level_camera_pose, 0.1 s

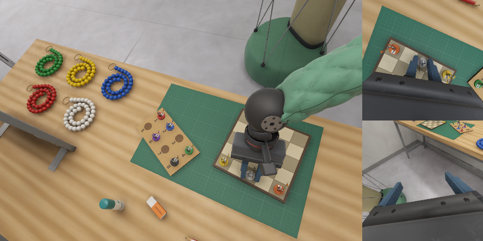R -127 463 910, 41 52 -75, -85 -9 -52, 110. L 71 584 101, -12 89 -44, -96 0 27, 24. Camera 607, -17 89 42, 98 19 0
R468616477541552425415491448110 L518646275488589456404500527024

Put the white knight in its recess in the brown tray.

R468616477541552425415492448110 L517639275488589456404500527022
